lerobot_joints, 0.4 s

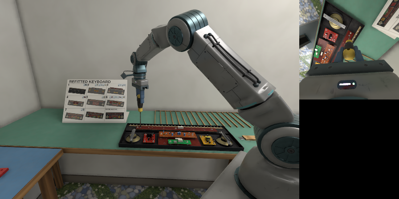R joints -19 41 -33 76 21 69 -94, 658 -9 194, 0 -2 -100, 98 -18 0, 31. Torso joints 494. Base. Camera 45 465 445, 71 -63 -30, -66 -75 1
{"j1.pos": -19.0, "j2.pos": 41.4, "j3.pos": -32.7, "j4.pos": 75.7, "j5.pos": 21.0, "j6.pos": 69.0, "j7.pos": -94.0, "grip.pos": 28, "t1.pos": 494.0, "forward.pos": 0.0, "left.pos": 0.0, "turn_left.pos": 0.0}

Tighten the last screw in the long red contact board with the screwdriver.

{"j1.pos": -23.0, "j2.pos": 44.7, "j3.pos": -41.1, "j4.pos": 75.0, "j5.pos": 28.3, "j6.pos": 71.5, "j7.pos": -55.1, "grip.pos": 20, "t1.pos": 493.3, "forward.pos": 0.0, "left.pos": 0.0, "turn_left.pos": 0.0}
